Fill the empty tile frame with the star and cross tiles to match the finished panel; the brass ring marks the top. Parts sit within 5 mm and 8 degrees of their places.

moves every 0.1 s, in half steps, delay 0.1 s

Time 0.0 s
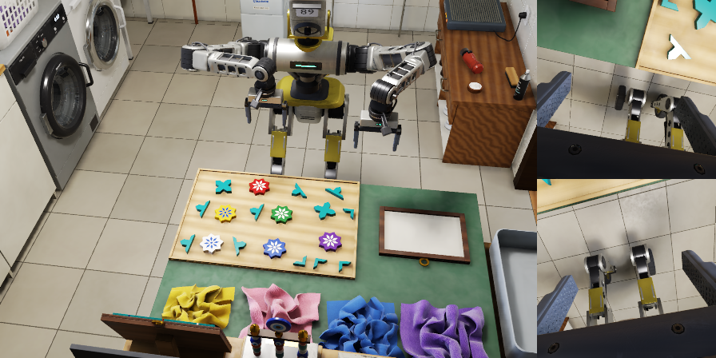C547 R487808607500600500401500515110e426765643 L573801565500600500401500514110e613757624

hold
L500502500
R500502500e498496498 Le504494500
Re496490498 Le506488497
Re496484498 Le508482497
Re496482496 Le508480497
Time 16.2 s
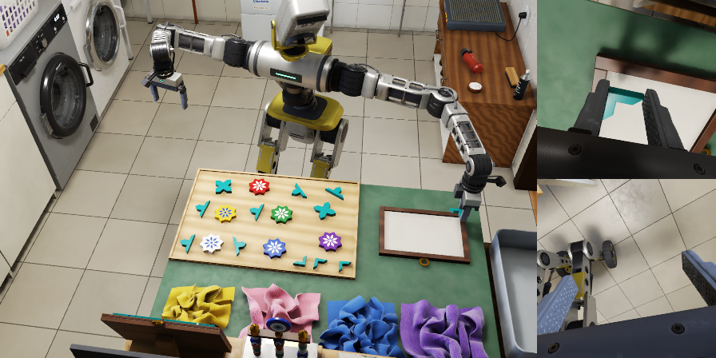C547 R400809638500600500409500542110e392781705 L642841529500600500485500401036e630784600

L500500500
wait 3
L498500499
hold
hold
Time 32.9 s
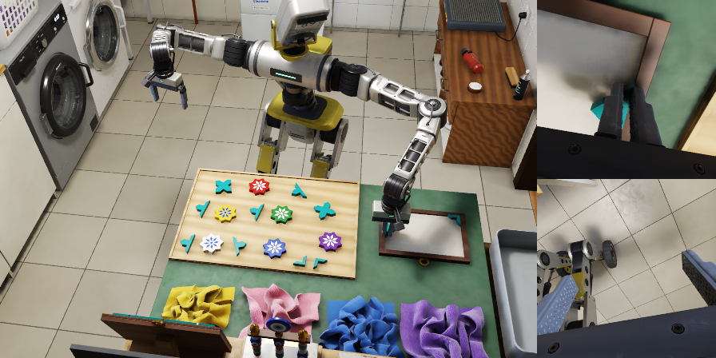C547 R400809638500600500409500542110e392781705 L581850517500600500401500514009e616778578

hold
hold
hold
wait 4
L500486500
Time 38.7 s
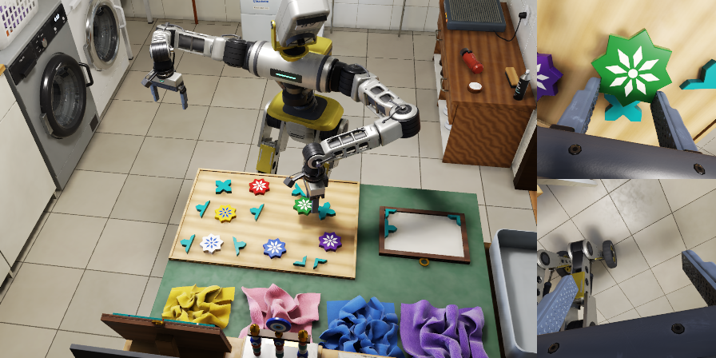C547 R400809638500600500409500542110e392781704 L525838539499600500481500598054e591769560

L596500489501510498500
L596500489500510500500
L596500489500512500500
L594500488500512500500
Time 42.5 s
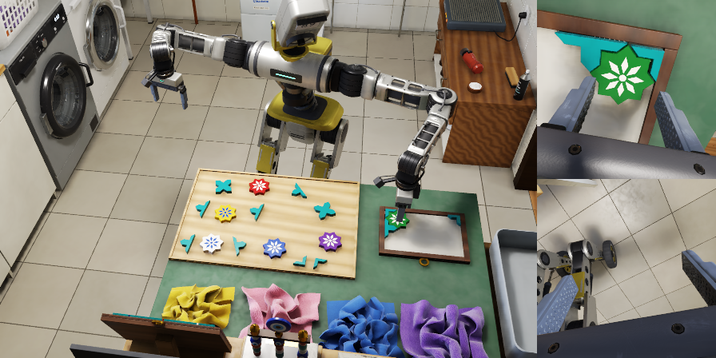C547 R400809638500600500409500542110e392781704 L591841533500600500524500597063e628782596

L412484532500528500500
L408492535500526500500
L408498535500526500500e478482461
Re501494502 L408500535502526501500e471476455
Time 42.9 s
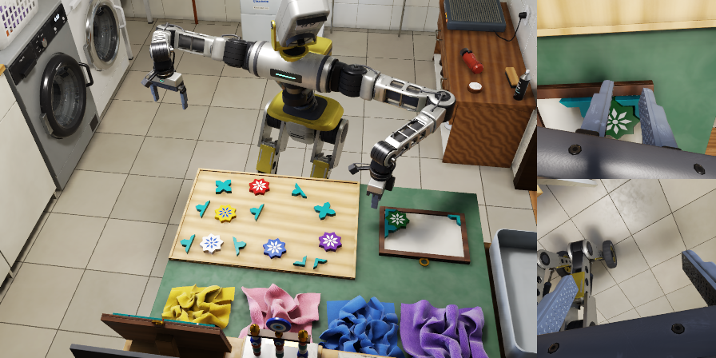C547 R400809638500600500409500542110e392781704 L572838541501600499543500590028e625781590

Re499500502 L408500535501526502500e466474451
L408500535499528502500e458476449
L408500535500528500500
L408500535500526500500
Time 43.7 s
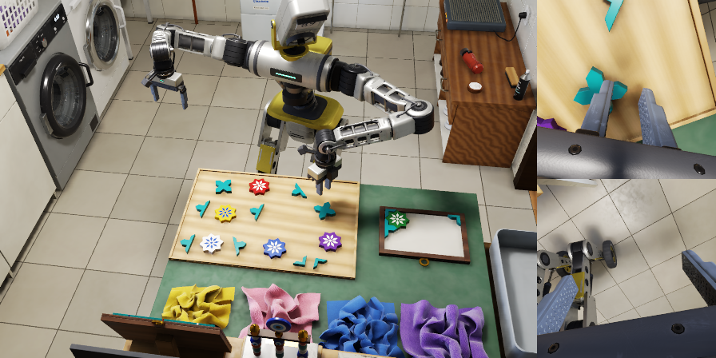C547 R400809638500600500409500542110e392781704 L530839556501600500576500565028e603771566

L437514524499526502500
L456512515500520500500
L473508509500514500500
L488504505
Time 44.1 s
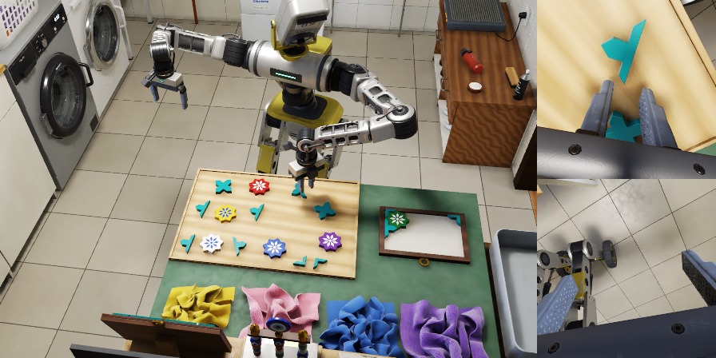C547 R400809638500600500409500542110e392781704 L518842560501600499586500551028e588769559

hold
hold
hold
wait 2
L502500499
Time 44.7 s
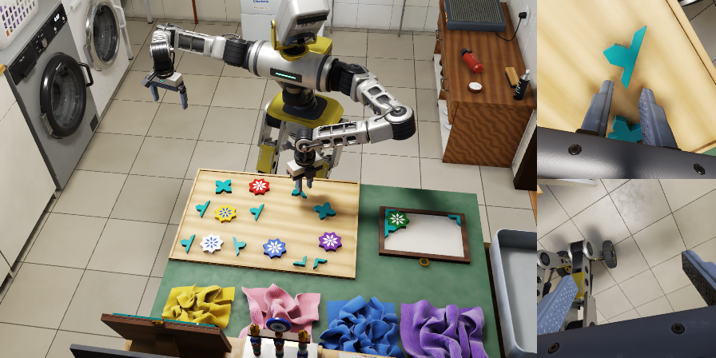C547 R400809638500600500409500542110e392781704 L517842561500600500587500549028e587769558

hold
hold
hold
L496508501500506500500
L493516502502510501500
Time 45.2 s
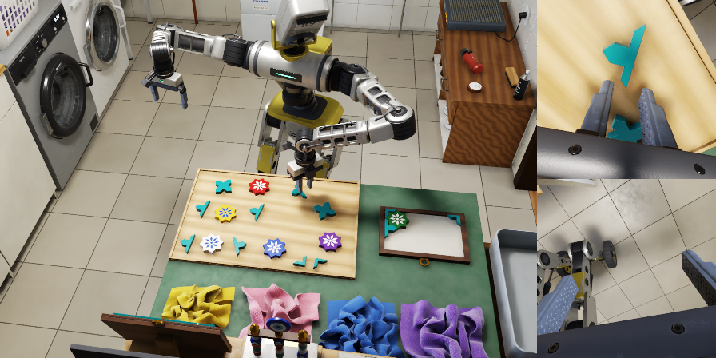C547 R400809638500600500409500542110e392781704 L518842561500600500587500549028e587769559

L495524503502508501500
L498528501
L500528500
L500524500
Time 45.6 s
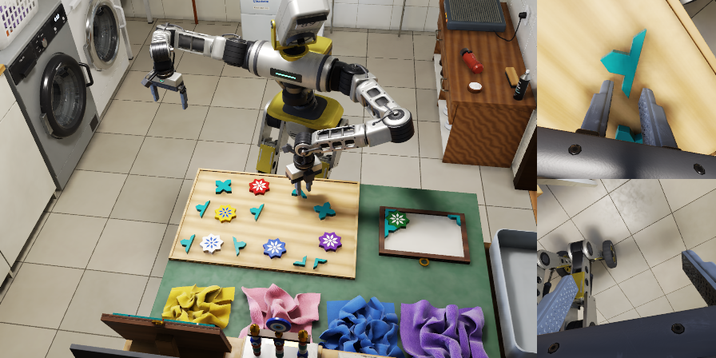C547 R400809638500600500409500542110e392781704 L517847561500600500589500545028e586772558

L500518500
L500510500
L500504500
hold
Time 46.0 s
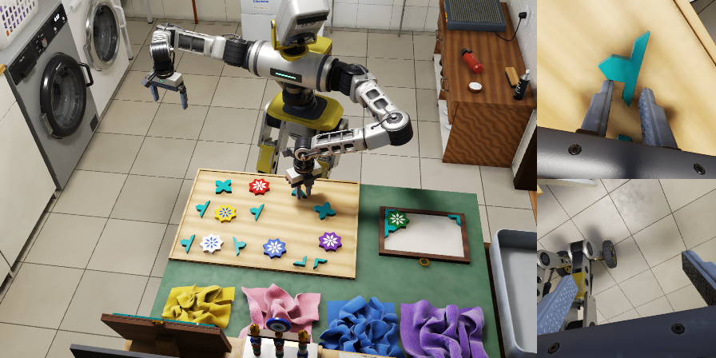C547 R400809638500600500409500542110e392781704 L517851561500600500589500545028e585774557

L500500500500500500472
hold
hold
hold
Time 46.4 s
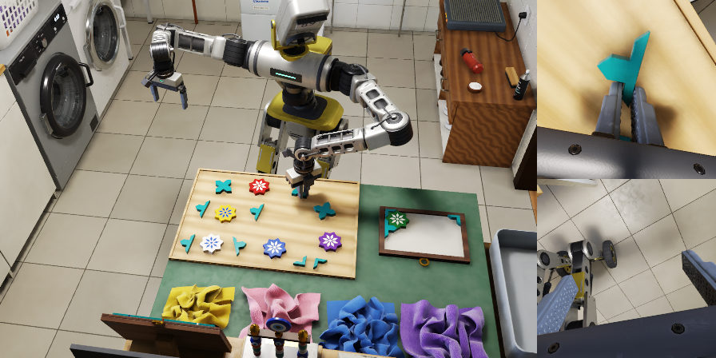C547 R400809638500600500409500542110e392781704 L517851561500600500589500545009e585774557

hold
hold
L500484500
L502470501
L511464499498494499500
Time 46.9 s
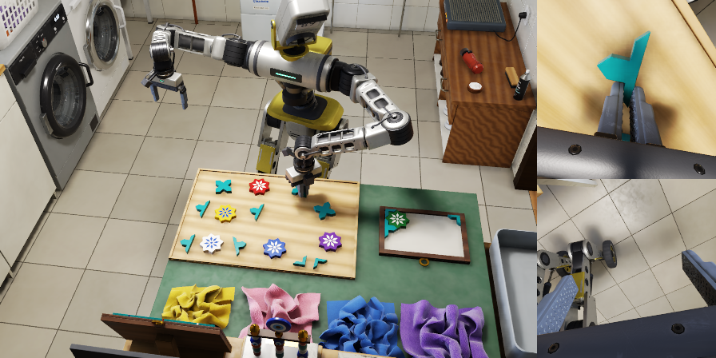C547 R400809638500600500409500542110e392781704 L517849561500600500589500545009e585773557

L522464494500488500500
L541468488500482500500
L560474485500478500500e564492532
L578478482500476500500e577498544
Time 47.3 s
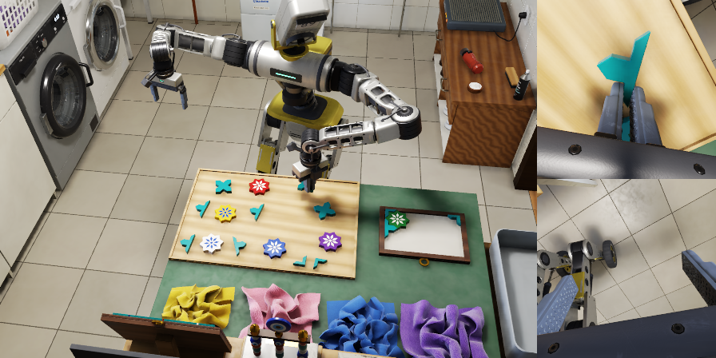C547 R400809638500600500409500542110e392781704 L523841559500600500584500554009e592771560

L589480479500474500500e585510554
L596488476501474498500e585516563
L596496476501476498500
L593500478500476500500
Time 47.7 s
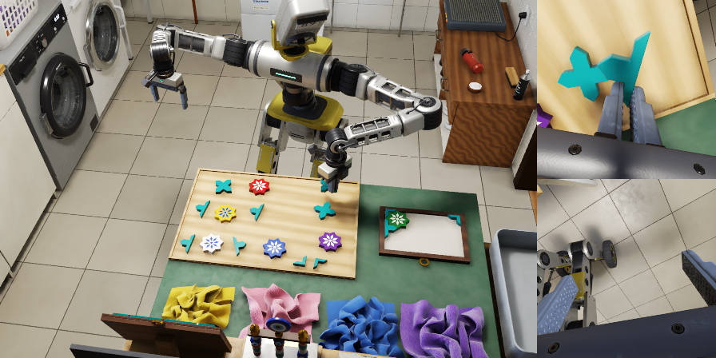C547 R400810638500600500409500542110e392781704 L543838554500600500572500569009e610772572

L594500476500476500500
L594500476501476498500
L594500476501474498500
L594500476498474499500
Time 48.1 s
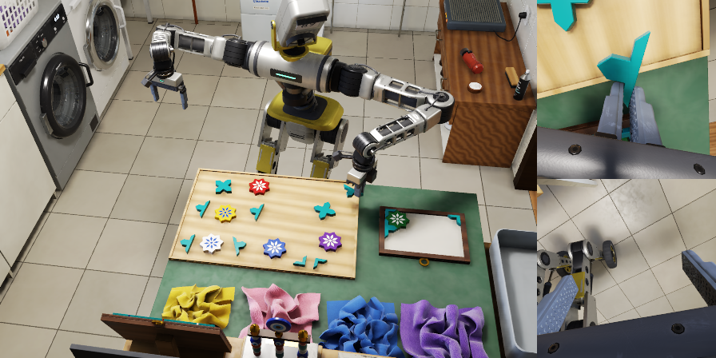C547 R400809638500600500409500542110e392782704 L562838550499600500560500580009e623779587

L594500476498476499500
L594500476501476498500
L594502476501474498500
L594510476500474500500
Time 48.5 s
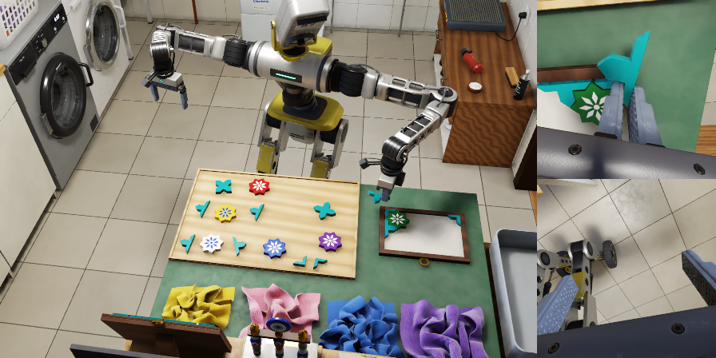C547 R400809638500600500409500542110e392782704 L585838544500600500541500591009e630784599

L591518477500476500500
L580524480501476498500
L564526484499476498500e501510511
L542522489498480499500
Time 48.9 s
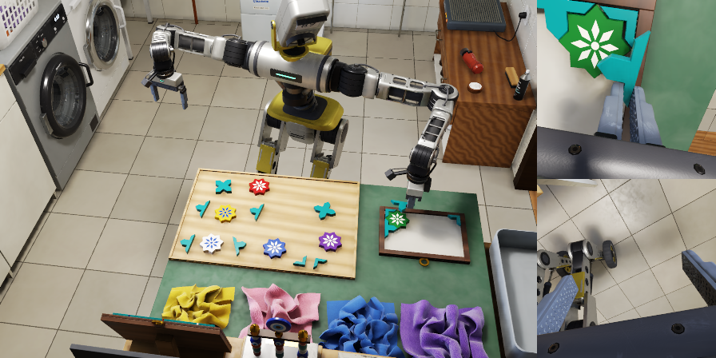C547 R400809638500600500409500542110e392782704 L604842539500600501523499597009e632786605

L525514492500486500500
L513508497
hold
hold
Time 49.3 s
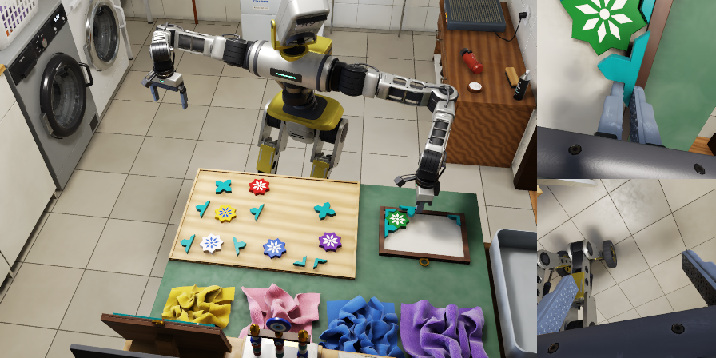C547 R400809638500600500409500542110e392781704 L609845538500600500514500599009e632787606

hold
hold
hold
L498498501
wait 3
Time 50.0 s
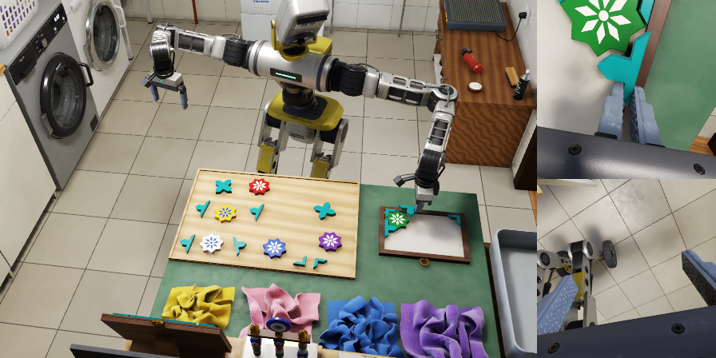C547 R400809638500600500409500542110e392781704 L609845538500600500514500599009e632787606

L498504499
L499508498
L501514498
L500518500
L499520502
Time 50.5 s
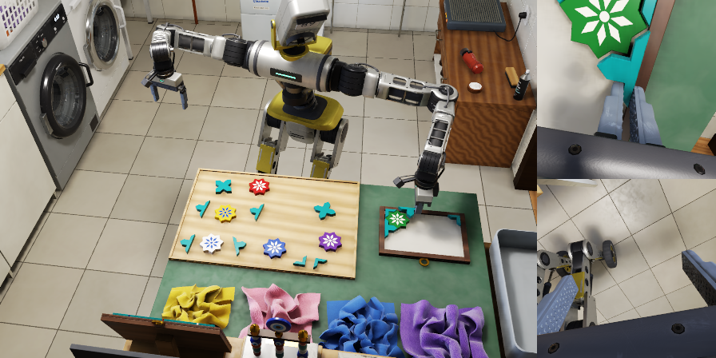C547 R400809638500600500409500542110e392781704 L609847538500600500514500599009e632787606

L500518500
L500512500
L500506500500500500510
L500502500500500500509
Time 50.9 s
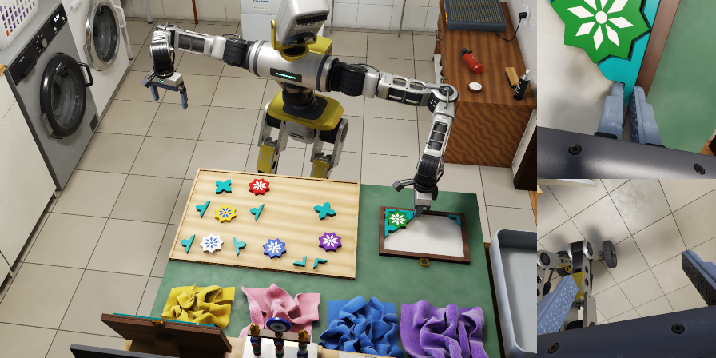C547 R400809638500600500409500542110e392781704 L609850538500600500514500599009e632786606

hold
hold
hold
hold
L500484500
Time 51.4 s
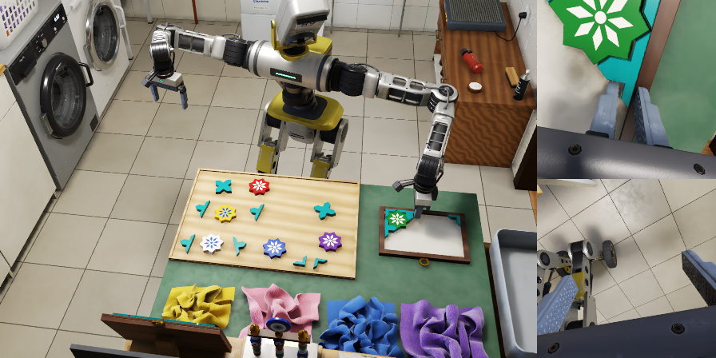C547 R400809638500600500409500542110e392781704 L609851538500600500514500599018e632786606

L498470499
L489464495500498500500
L478464490500498500510
L458468480500496500500
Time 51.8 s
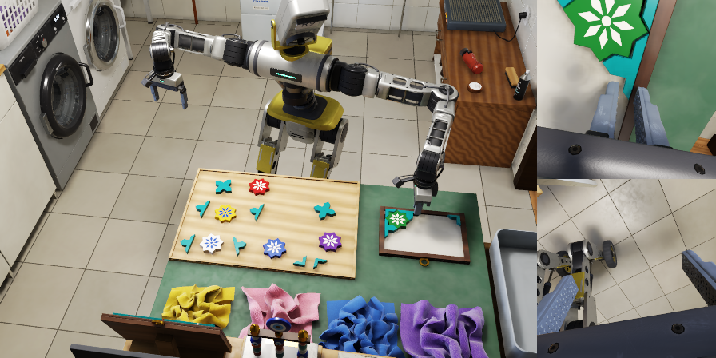C547 R400809638500600500409500542110e392781704 L608845538500600500514500599018e632786605

L440474471
L422478460500496500500
L409484454500494500500
L405492453500494500500
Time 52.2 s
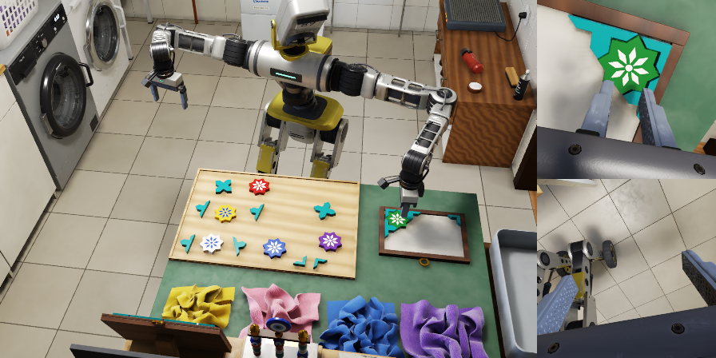C547 R400809638500600500409500542110e392781704 L592839530500600500510500599028e628782595

L405496453
L404498455499496502500e444468431
L404500455499494502500
L405498453498496499500
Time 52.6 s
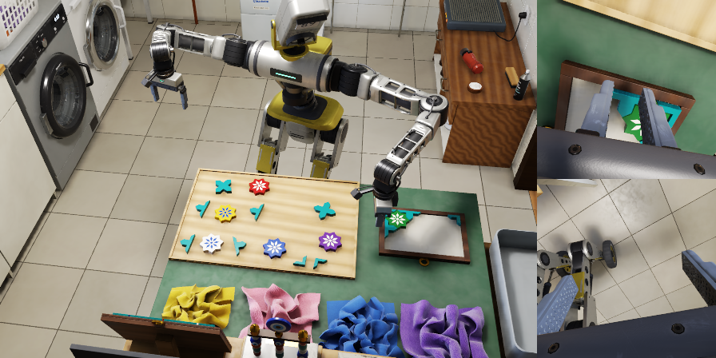C547 R400809638500600500409500542110e392781704 L571838520500600500507500600028e617775578

L407500454500496500500
L420500459500496500500
L434500469498496501500
L456500480498496501500
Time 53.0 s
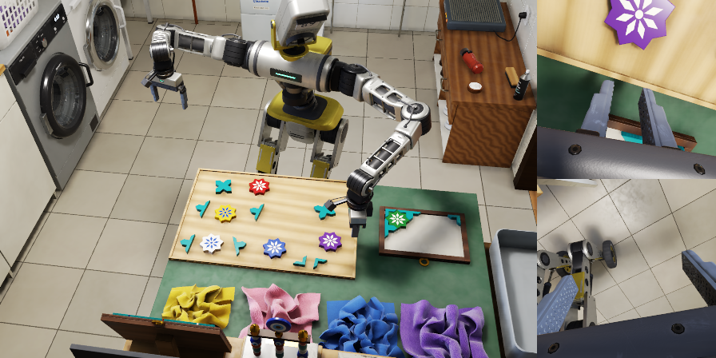C547 R400809638500600500409500542110e392781704 L552838510500600500503500600028e600772565

L475500487
L489500493
hold
L500500500
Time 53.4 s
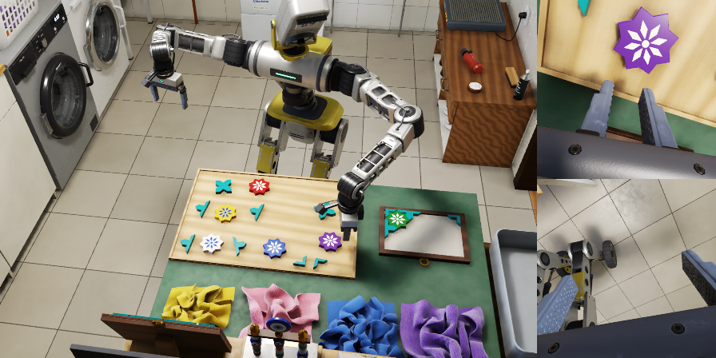C547 R400809638500600500409500542110e392781704 L547838508500600500502500600028e594771561

hold
B500500499
B507500489
B518499472
R498502499 L497502497 B529499456
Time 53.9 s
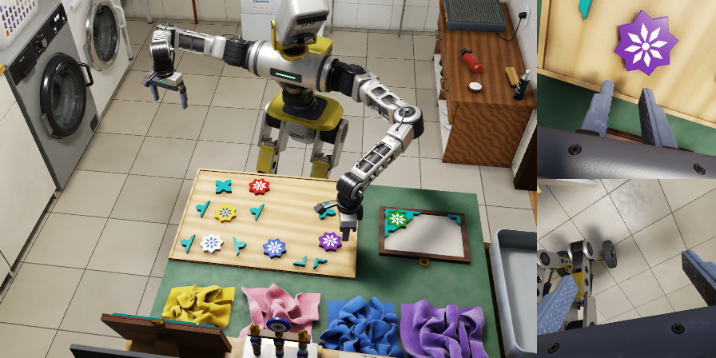C547 R399809639500600500410500543110e392781705 L545838507500600499503501600028e593771559

B533499448
L498500500 B531499452
B522499465
B510499484
